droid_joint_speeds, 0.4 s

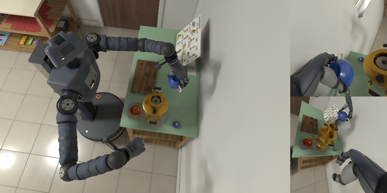R joints 66 71 -32 100 104 -92 -23, 476 -354 331, 0 0 -100, 60 80 0, 34, tips 15 22 125, 23 71 125, 7 71 126, -10 40 66, -21 39 59. L joints 82 16 -42 79 56 -97 15, 636 67 358, 0 0 -100, -87 50 0, 94, tips 16 10 124, 22 -99 125, 4 -100 125, -12 -97 121, -28 -94 108. Torso joints 620. Base. Camera 542 -484 1313, -7 40 -92, 98 19 1

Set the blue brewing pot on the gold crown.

[-0.02, 0.01, 0.00, 0.01, 0.00, 0.02, 0.00, 0.65, 0.000, 0.000, 0.000, 0.000, 0.000, 0.000, 0.000, 0.000, 0.000, 0.000, 0.000, 0.000, 0.000, 0.000, 0.000, 0.06, -0.14, -0.25, 0.35, 0.45, 0.11, -0.03, 0.17, 0.000, 0.000, 0.000, 0.000, 0.000, 0.000, 0.000, 0.000, 0.000, 0.000, 0.000, 0.000, 0.000, 0.000, 0.000, 0.006, 0.000, 0.000, 0.000]
